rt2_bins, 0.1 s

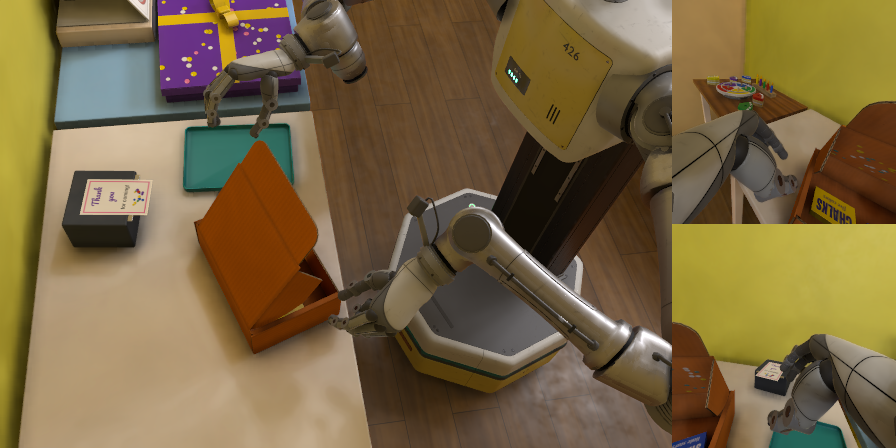R 628 -184 167, 54 38 -75, 83 -41 39, 57, tips 13 15 134, 24 92 135, 6 83 135, -11 85 131. L 618 190 128, 51 -51 -69, -72 -69 -2, 15, tips 15 -29 134, 16 -73 135, 7 -47 80, -11 -44 71. Base. Camera 870 545 1016, -30 -46 -84, -88 47 5

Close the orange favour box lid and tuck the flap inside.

0 131 128 131 117 126 139 158 128 130 128 128 125 128 128 128 128 128 127 128 132 129 129 127 131 125 219 128 128 128 128 128 128 128 128 128 128 128 128 128 128 128
